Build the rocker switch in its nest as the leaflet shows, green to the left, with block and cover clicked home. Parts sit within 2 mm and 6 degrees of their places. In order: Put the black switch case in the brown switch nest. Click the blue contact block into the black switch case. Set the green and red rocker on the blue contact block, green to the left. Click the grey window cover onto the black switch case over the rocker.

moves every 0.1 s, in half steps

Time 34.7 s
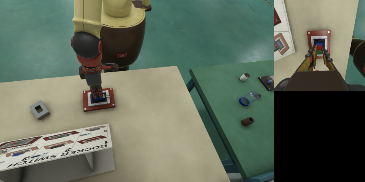C558 R475647335500600501477499597019e481499403

R501508504
R499506503498502501500
R499506503
R499506503
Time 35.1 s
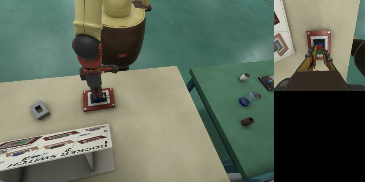C558 R475650335500600500477500597019e481500402

R501506502
R501506502
hold
R501496504
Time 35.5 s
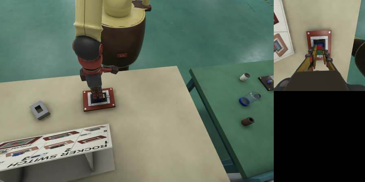C558 R475651335500600500477500597019e481500401

hold
hold
R499498503
hold
hold
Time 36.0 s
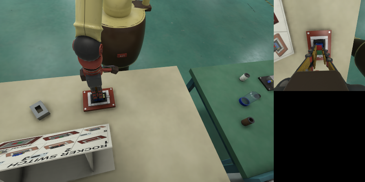C558 R475651335500600500477500597019e481500401

R501498502500500500514
R501496502500500500511
hold
hold
hold
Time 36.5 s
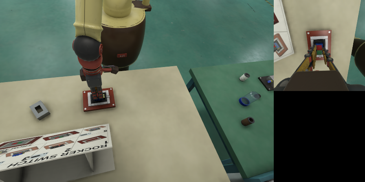C558 R475650335500600500477500597026e481500401

hold
R501492502
R501480504
R489466500498504505500
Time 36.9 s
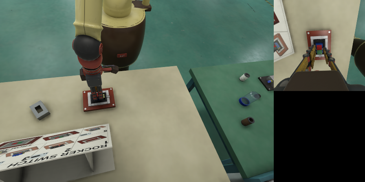C558 R475649335500600501477499597030e481499402

R469454492494512517500
R450454486489522528540
R441468483482526532540
R436484483476528532540
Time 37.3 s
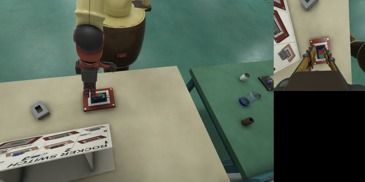C558 R466642332484599494490504599030e483496407

R438492482470526530540
R440494481465526528540
R440496481460524523500
R433496480456528518500
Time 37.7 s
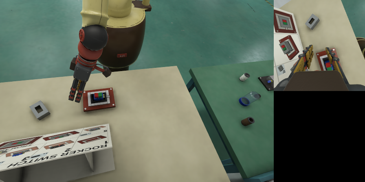C558 R455641329466592480504523597050e484501415

R417498477455534510500
R408498474467538502500
R409502474488540491500
R419502476509538484500
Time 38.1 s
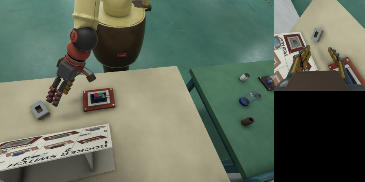C558 R439641324456584467524546585072e480509417

R431504480520534478500
R441504485520530473500
R447504490519528470500
R450506493516524469500
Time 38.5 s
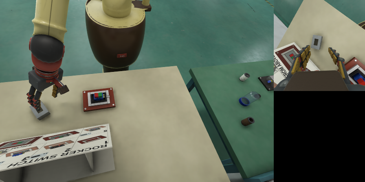C558 R424643319468594491553526580072e469507401

R450510491513522465500
R453520487508522465500
R459532487502520465500
R469538492500516472500
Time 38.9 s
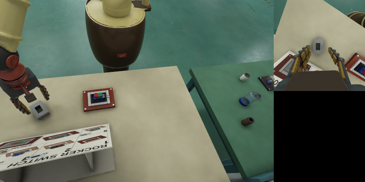C558 R414648316491600501569505572072e456513391

R484536497498510482500
R496524501497506491500
R503510503
hold
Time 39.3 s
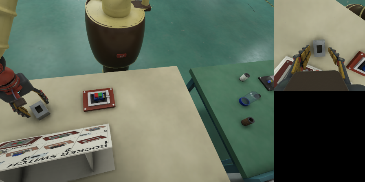C558 R412654316501600501573499569072e450518388

R501496502
hold
hold
R501502502
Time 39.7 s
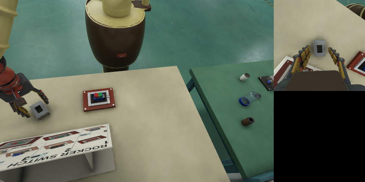C558 R412654315501600500573499569072e450518388

R501510504500498500488
R503520503
R503524501
R503520501
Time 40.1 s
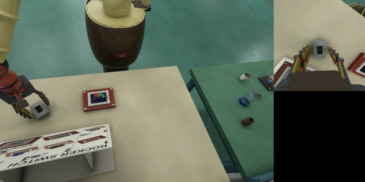C558 R412657315501600501572499569069e449521387

R501510504500500500472
R501502504
hold
Re498496488
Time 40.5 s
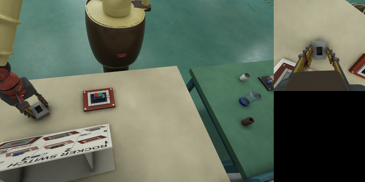C558 R412660315501600501572499569049e449522386

hold
hold
R501496502
R501488502
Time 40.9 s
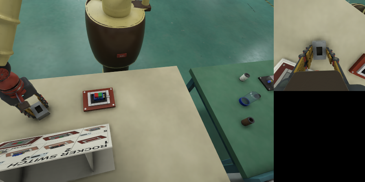C558 R412660315501600501572499569049e449521386

R501474504498498501500
R508444504498492501500
R518418508500486500500
R548410514501472502500
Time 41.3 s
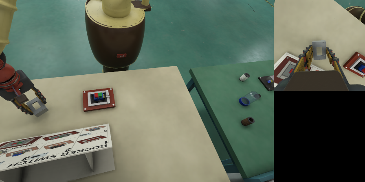C558 R414648316500600500567500574049e451515389

R582424527502460499500
R611454536502448499500
R621480539502444499500
R625496539502440499500
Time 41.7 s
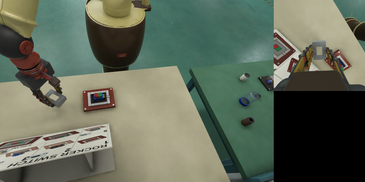C558 R436641323499600500537500593049e463504397

R625498539501438497500
R623496540501440497500
R621498541501444497500
R609500537501450497500
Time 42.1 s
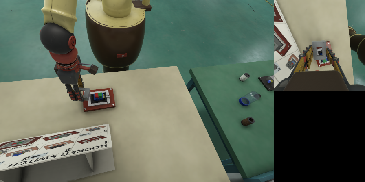C558 R457641330499600500501500600049e475498404

R592502530501460497500
R572508523501472497500
R553516517501480497500
R532526512
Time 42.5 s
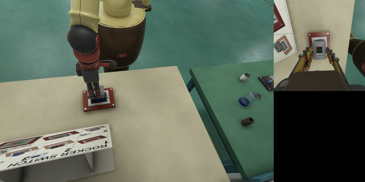C558 R474643335500600501477499597049e481497406

R513532506499496498500
R503528503
R499518503
R499506503
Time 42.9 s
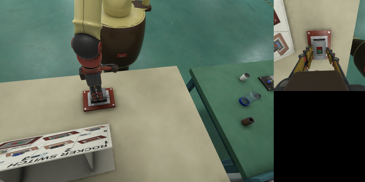C558 R475649335500600501477500597049e481499403

hold
hold
R501498502
R501500502
R501502502501500502500
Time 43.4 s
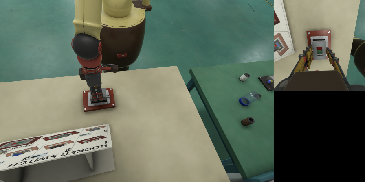C558 R475649335500600500477500597049e481500403

R501504502
R501506502
R498506501
R499506503
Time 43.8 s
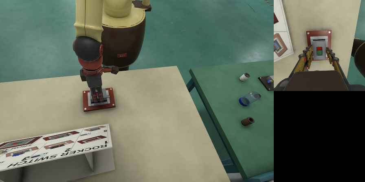C558 R475651335500600501477499597049e481501401

R499506503
R499506504
R499506503
R499506503
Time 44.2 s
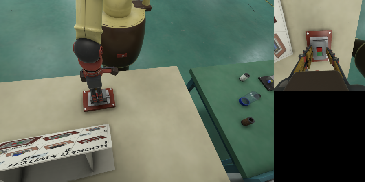C558 R474653335500600501477499597049e481502401

R501506502
R501506502
R501508502
R501498502
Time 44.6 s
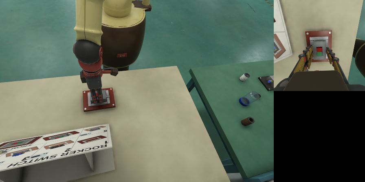C558 R474654335500600501477499597049e481503400

hold
hold
hold
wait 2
R499496503
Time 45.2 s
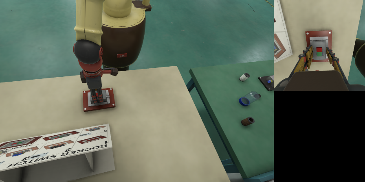C558 R475654335500600501477499597049e481502400

R499496503498500501515
R499496503498500501512
hold
R501496502
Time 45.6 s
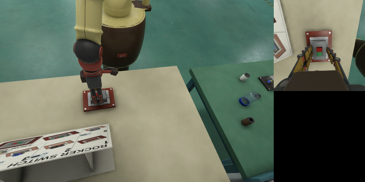C558 R474653335500600500477500597058e481502400

hold
hold
R501494502
R499486503
R499472503499500498500
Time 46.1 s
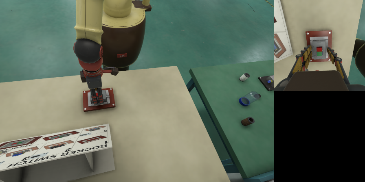C558 R474653335499600500477500597061e481502401

R501450502498500494500
R501430504495500491500
R499422504487500483500
R499424504478500476500
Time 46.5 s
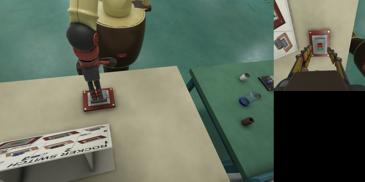C558 R475641335506600496477506597061e480495409

R498434507471502474500
R497440510468502478500
R495444515466504483500
R490450521464506490500
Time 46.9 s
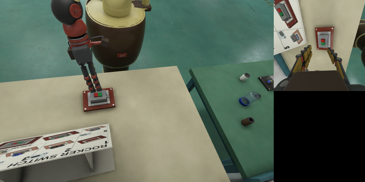C558 R474628336521594474481530594061e479489427

R488462530466508495500
R483476536472508500500
R485492533479506501500
R488502526488504502500
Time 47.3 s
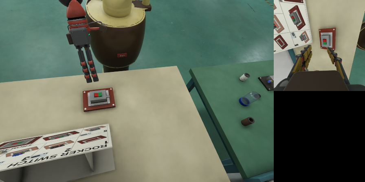C558 R471623342521587456486548587061e483492445

R494504513494504502500
R497500503498502501500
hold
hold
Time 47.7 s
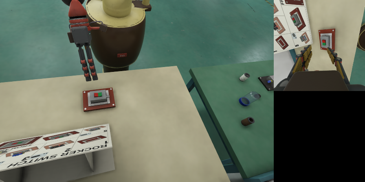C558 R470624344519585452487551585061e484493448

hold
hold
hold
hold
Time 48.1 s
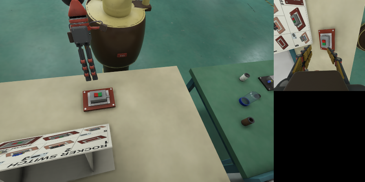C558 R470624344519585452487551585061e484493448

hold
hold
hold
hold
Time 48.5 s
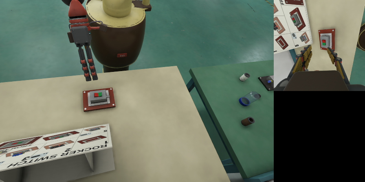C558 R470624344519585452487551585061e484493448

done
